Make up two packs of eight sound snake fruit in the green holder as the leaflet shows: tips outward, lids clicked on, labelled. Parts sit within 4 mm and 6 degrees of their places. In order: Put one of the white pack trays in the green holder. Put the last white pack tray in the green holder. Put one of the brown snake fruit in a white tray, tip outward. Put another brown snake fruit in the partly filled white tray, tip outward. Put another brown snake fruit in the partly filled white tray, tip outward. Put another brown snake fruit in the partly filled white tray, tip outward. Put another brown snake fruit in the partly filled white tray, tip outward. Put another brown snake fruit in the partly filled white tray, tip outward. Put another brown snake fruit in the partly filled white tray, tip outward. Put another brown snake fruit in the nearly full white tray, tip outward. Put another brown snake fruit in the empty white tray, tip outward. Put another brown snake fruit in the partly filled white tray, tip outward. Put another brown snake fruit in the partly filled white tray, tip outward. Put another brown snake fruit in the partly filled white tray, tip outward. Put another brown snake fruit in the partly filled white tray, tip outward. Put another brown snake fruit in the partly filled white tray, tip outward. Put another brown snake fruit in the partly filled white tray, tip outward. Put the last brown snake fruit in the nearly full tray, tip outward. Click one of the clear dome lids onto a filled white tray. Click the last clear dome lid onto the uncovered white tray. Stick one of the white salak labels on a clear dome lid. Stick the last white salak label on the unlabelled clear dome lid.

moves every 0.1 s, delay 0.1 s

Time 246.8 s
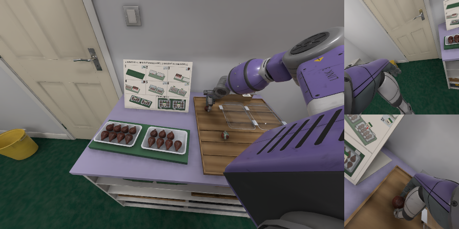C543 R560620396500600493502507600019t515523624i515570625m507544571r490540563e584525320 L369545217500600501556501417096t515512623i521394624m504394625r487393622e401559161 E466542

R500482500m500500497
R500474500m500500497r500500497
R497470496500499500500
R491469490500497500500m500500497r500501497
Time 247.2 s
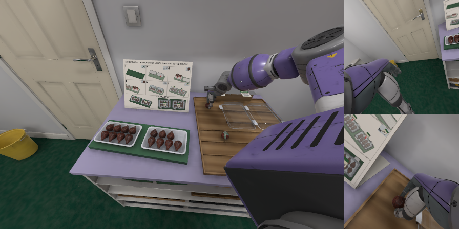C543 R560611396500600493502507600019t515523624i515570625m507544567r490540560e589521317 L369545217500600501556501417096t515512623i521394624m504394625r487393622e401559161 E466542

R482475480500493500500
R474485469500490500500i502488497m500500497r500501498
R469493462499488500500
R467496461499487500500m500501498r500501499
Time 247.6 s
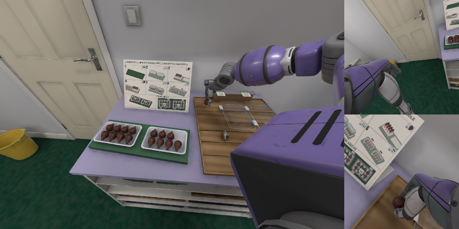C543 R552603386501600494491506599018t515523624i515570625m507544564r490541557e597520310 L369545217500600501556501417096t515512623i521394624m504394625r487393622e401559162 E466542

R466498460499487500500
R466499460499487500500
R466499459500487500500
R467500460500488500500
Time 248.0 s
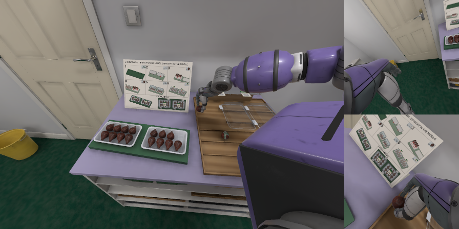C543 R537602369503600494472507596019t515523624i515570625m507545563r490542556e600522308 L369545217500600501556501417096t515512623i521394624m504394625r487393622e401559161 E466542

R467501460499488501500
R467503461499487501500
R467504461499487500500
R468504462499488500500
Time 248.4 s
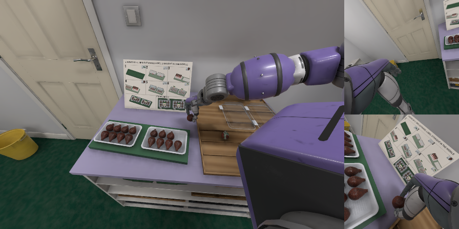C543 R523602352503600494455507589019t515523624i515569625m507545563r490542556e596519311 L369545217500600501556501417096t515512623i521394624m504394625r487393622e401559161 E466542

R472504467499489500500
R480503476500492501500
R488502486500495501500
R495501494
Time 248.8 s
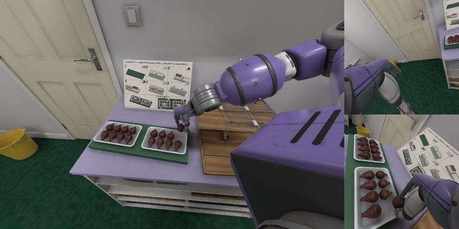C543 R512604339504600495443507582019t515523624i515569625m507545563r490542556e590516315 L369545217500600501556501417096t515512623i521394624m504394625r487393622e402559161 E466542

hold
hold
hold
R501510501
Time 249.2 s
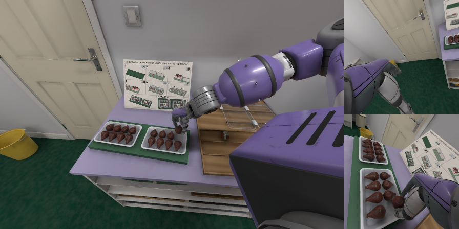C543 R512604339504600495442507581019t515523624i515569625m507545563r490542556e589516315 L369545217500600501556501417096t515512623i521394624m504394625r487393622e401559161 E466542

R501520502501499500500
R501524502502499500500
R501521501502499500500
R500517500
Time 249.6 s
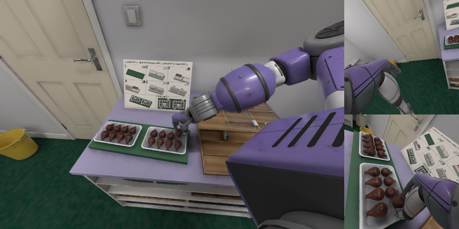C543 R512613339504600496441506581019t515523624i515569625m507545563r490542556e587520318 L369545217500600501556501417096t515512623i521394624m504394625r487393622e401559161 E466542

R500513500
R500511501
R500509500
R500505500
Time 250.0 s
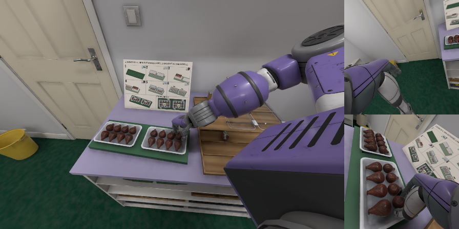C543 R512618339504600497441505580019t515523624i515569625m507545563r490542556e585523319 L369545217500600501556501417096t515512623i521394624m504394625r487393622e402559161 E466542

hold
hold
R500501500t501509498i501492498r500501499
Rt500503500i500497500r500501500
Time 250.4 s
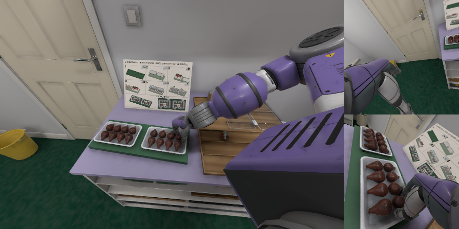C543 R512618339504600497441505580019t515523624i515570625m507545563r490542556e585523319 L369545217500600501556501417096t515512623i521394624m504394625r487393622e401559162 E466542

Rt500499500i500501500r500499500
Rt500499500i500501500r500499501
Rt500498500i500502500
Rt500498500i500502500
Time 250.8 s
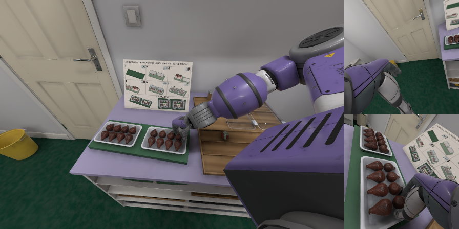C543 R512618339504600497441505580022t515521624i515572625m507545563r490542557e585523319 L369545217500600501556501417096t515512623i521394624m504394625r487393622e402559161 E466542

Rt500497500i500502500
Rt500498500
R500499500m500499505r500499504
R500494500m500498507r500499505
R500487500i500501500m500498508r500499506
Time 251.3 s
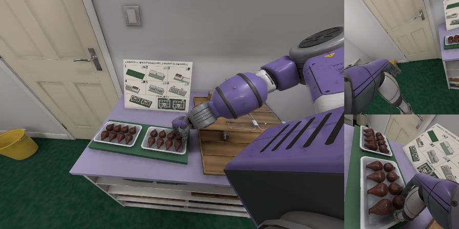C543 R512617339504600497441505580025t514519625i515574625m507544567r490541560e585523319 L369545217500600501556501417096t515512623i521394624m504394625r487393622e402559161 E466542

R500479500t501500500m500500506r500499505
R502472500m500500504r500499504
R514471502501500499500
R526477502
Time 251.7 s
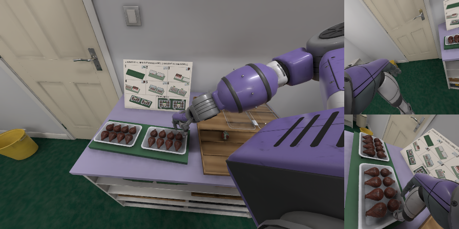C543 R515607340505600498441505581025t515518625i515575625m507543573r490540565e592519314 L369546217500600501556501417096t515512623i521394624m504394625r487393622e402559162 E466542

R525487501m500500501
R517496500499500500500e525520480
R514500501e516515484
R511501500e511510488
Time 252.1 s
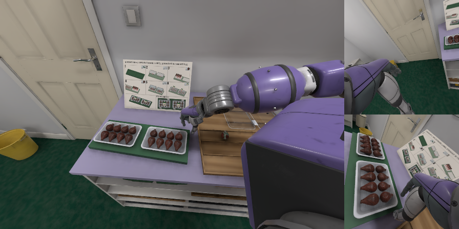C543 R523603340505600497441505580025t515518625i515575625m507543574r490540565e604527304 L369545217500600501556501417096t515512623i521394624m504394625r487393622e402559161 E466542

Rr500500501e505506494
hold
hold
hold
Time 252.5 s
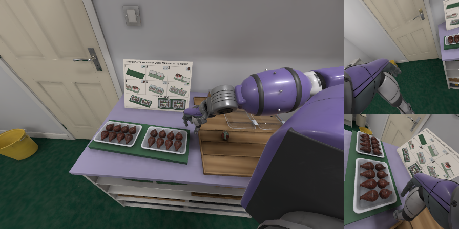C543 R524603340505600497441505581025t515519625i515575625m507543574r490540566e606529303 L370545217500600501556501417096t515512623i521394624m504394625r487393622e401558161 E466542

B499498500
B495493500
B490485500
B486478499
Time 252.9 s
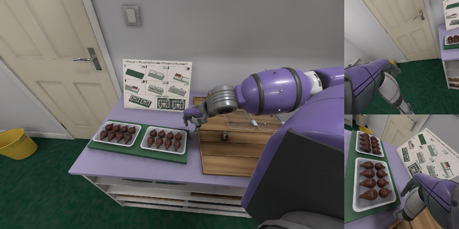C543 R525603340505600497441505581025t515519625i515575625m507543574r490540566e606529303 L370546217500600501556500417096t515512623i521394624m504394625r487393622e402558162 E466542

B484476499
B486480500
B493489500
hold
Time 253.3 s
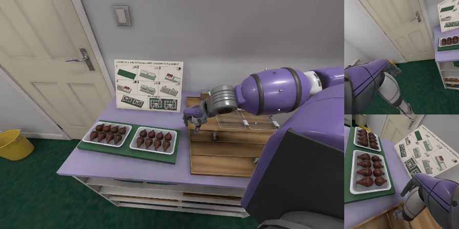C543 R524604340504600497441505580025t515519625i515575625m507543574r490540566e604529303 L369545217499600501556501417096t515512623i521394624m504394625r487393622e400558162 E466542

hold
hold
hold
hold
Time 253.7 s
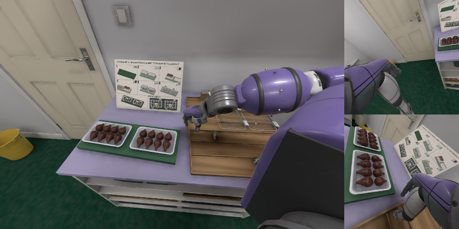C543 R524603340505600497441505581025t515519625i515575625m507543574r490540566e606529303 L369545217500600501556501417096t515512623i521394624m504394625r487393622e401558162 E466542

hold
R499499501
R495490505e498499503
R490480510501500501500e494492506
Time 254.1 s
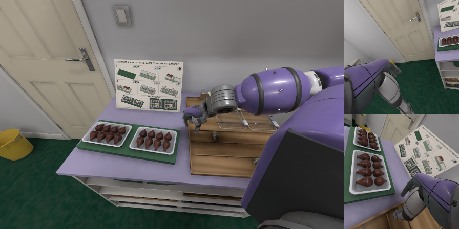C543 R524602341505600497441505581025t515519625i515575625m507543574r490540566e605529303 L370545217500600501556501417096t515512623i521394624m504394625r487393622e401558161 E466542

R483471514502500502500
R475465516502500502500
R468465512502500502500
R463470505502500502500
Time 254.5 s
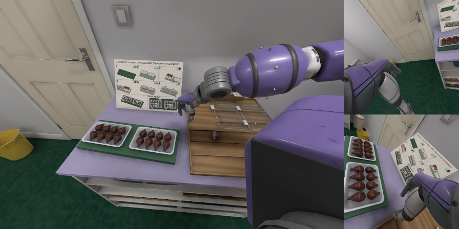C543 R514588347502600500441501581025t515519625i515575625m507543574r490540566e596513309 L370545217500600501556501417096t515512623i521394624m504394625r487393622e401558161 E466542

R461483492502500502500
R462495483503500502500
R471503481502500502500
R481506484501500502500
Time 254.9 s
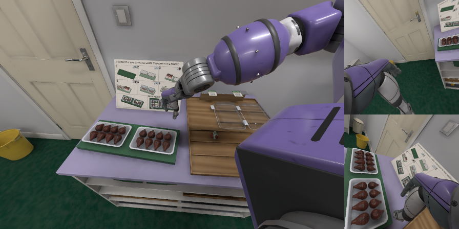C543 R498584342500600503441498581025t515519625i515575625m507543574r490540566e581504316 L370545217500600500556500417096t515512623i521394624m504394625r487393622e402558161 E466542

R492505492
R498502497
hold
hold
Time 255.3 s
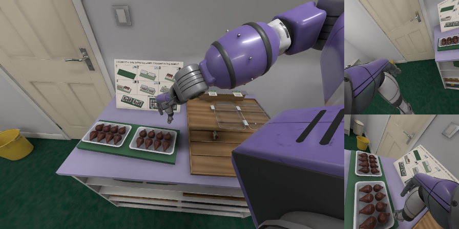C543 R496586339499600503441497581025t515519625i515575625m507543574r490540566e579504317 L370545217500600501556501417096t515512623i521394624m504394625r487393622e401558161 E466542

B501501500
B504505500
B509513500
B514520501
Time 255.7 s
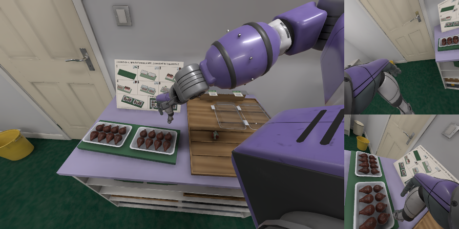C543 R496586339499600503441497581025t515518625i515575625m507543574r490540566e578504317 L369545217499600501556501417096t515512623i521394624m504394625r487393622e400558161 E466542

B516522501
B513518501
B506509500
hold
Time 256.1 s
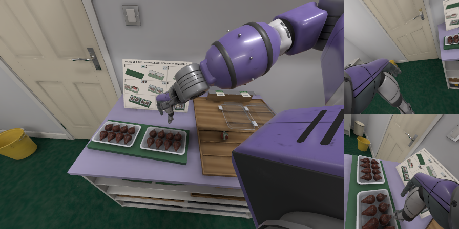C543 R497586339499600503441497581025t515519625i515575625m507543574r490540566e580504317 L370546217500600501556500417096t515512623i521394624m504394625r487393622e402558161 E466542

hold
hold
hold
hold
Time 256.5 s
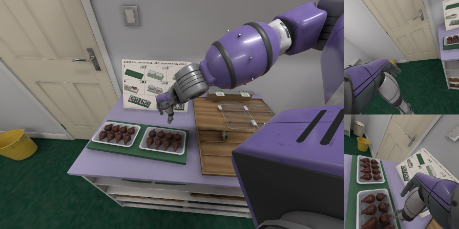C543 R496586339499600503441497581025t515519625i515575625m507543574r490540566e579504317 L370545217500600501556501417096t515512623i521394624m504394625r487393622e402558161 E466542

hold
hold
hold
hold
R501500501
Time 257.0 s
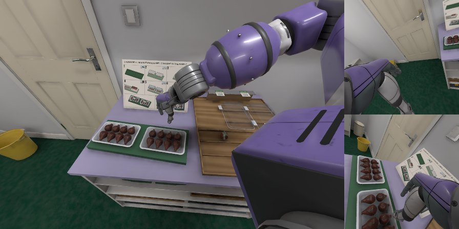C543 R496586339499600503441497581025t515519625i515575625m507543574r490540566e579504317 L370545217500600501556501417096t515512623i521394624m504394625r487393622e401558161 E466542

R504498504501502500500
R508496509502504501500
R512494514502505501500
R517492520503507501500e515502492
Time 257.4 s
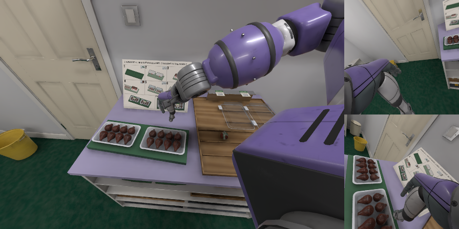C543 R499584343498600506445495583025t515518625i515575625m507543574r490540566e583505315 L370545217500600501556501417096t515512623i521394624m504394625r487393622e401558161 E466542

R522491523503509502500e518503490
R526490525504511502500e522507489
R530490526504513503500e524512488
R534492526503514503500e526516486
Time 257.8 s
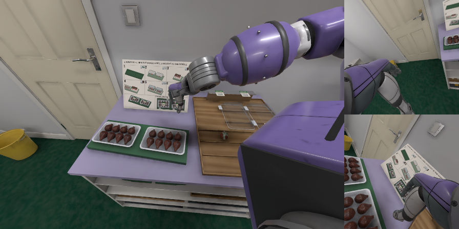C543 R510580354496599511459488591025t515519625i515575625m507543574r490540566e592508311 L369545217500600501556501417096t515512623i521394624m504394625r487393622e401558161 E466542

R535494525502514504500e527520485
R534497522501514504500e523525487
R533501520501515505500e523531487
R529507517499514506500e519537489
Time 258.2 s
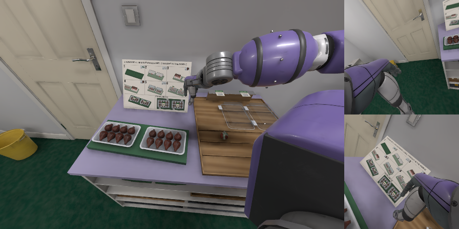C543 R525579363492599514480485597025t515518625i515575625m507543574r490540566e603519304 L370545217500600501556501417096t515512623i521394624m504394625r487393622e401558161 E466542

R522511514498512507500e513539491
R513516510496510507500e508542495
R502519506495508507500e501546499 Le499500501
R491521503494506507500e494548503
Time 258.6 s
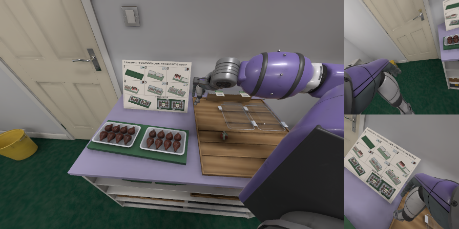C543 R530585368483598510496489599025t515518625i515575625m507543574r490540566e606538302 L370545217500600501556501417096t515512623i521394624m504394625r487393622e401559162 E466542

R477519501495503507500e484547509
R465520498494499507500e477546512
R454514496495496506500e468540517
R445508494496494505500e462533520
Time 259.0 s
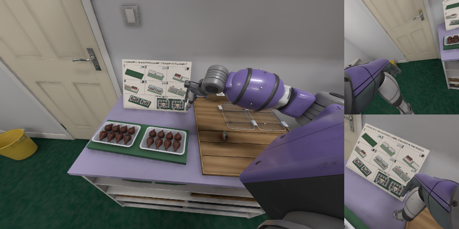C543 R516592367473596502497497600025t515518625i515575625m507543574r490540566e597557307 L370545217500600501556501417096t515512623i521394624m504394625r487393622e401558162 E466542

R438502490497491503500e456526523
R434495487499489502500e452518523
R432489484500488501500e449511523
R434483482502487499500e448503522
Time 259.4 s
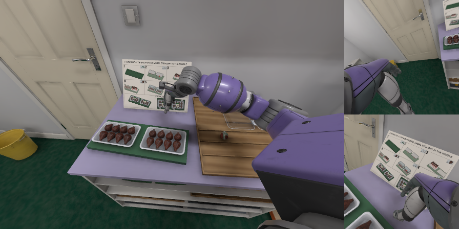C543 R488591362471596495482500598025t515519625i515575625m507543574r490540566e577565317 L369545217500600500556501417096t515512623i521394624m504394625r487393622e401559162 E466542

R436480479504486498500e448496521
R439476477506486497500e449489518
R445474476508487496500e452485515
R451473476509488496500e454481512
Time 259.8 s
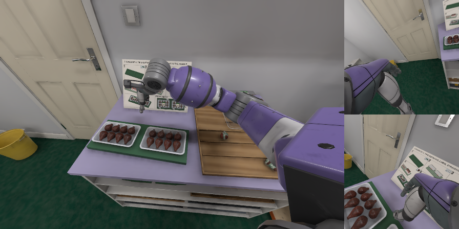C543 R462581353477597497462493592025t515519625i515575625m507543574r490540566e555561325 L370545217500600500556501417096t515512623i521394624m504394625r487393622e401558162 E466542

R458475477509489495500e459480509
R463475479509490495500e463478506
R469478481509492496500e469478504
R475481483508494496500e474481502
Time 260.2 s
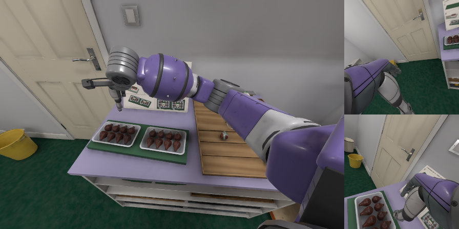C543 R446571344484598508449485585025t515518625i515575625m507543574r490540566e539552328 L370545217500600501556501417096t515512623i521394624m504394625r487393622e401558162 E466542

R481485486507495496500e477485500
R485487489506496497500e483487500
R490491492505497498500e489490500
R494494495503498499500e494494500
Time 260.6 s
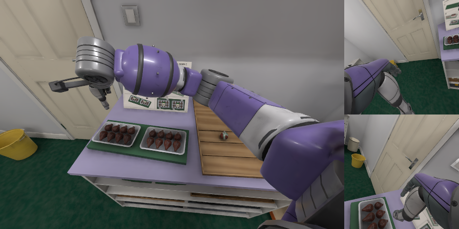C543 R440565339488598516443480580025t515519625i515575625m507543574r490540566e531546328 L370545217500600501556500417096t515512623i521394624m504394625r487393622e401558162 E466542

hold
hold
R500510500
R499522499
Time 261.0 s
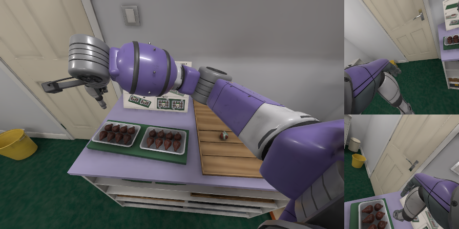C543 R439566339488598517442479579025t515519625i515575625m507543574r490540566e530546328 L370545217500600501556501417096t515512623i521394624m504394625r487393622e401558162 E466542

R499534499
R500541500
R500545500e508521496
R500547500e508520495
